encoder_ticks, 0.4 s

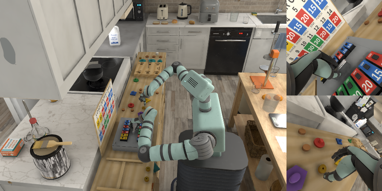R joints 90 86 -93 118 89 -100 148, 489 -388 907, 0 0 -100, 52 -86 0, 46, tips 13 10 105, 20 69 106, 6 69 105. L joints 80 21 -62 104 72 -123 124, 500 -64 930, 12 -1 -99, -99 6 -12, 16, tips 12 -29 105, 18 -57 107, 2 -56 108. Torso joints 206. Base. Camera 231 1020 2012, 15 -80 -58, -99 -15 -4
3076,3032,994,3390,3055,910,3732,46,13,10,105,20,69,106,6,69,105,2963,2285,1340,3228,2867,653,3463,16,12,-29,105,18,-57,107,2,-56,108,206,0,0,2048

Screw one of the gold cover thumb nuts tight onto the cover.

3045,3014,986,3382,3014,934,3746,38,13,13,104,20,67,106,5,65,105,2837,2553,1464,3480,2911,927,3007,37,12,-15,104,18,-64,105,4,-65,105,206,0,0,2048
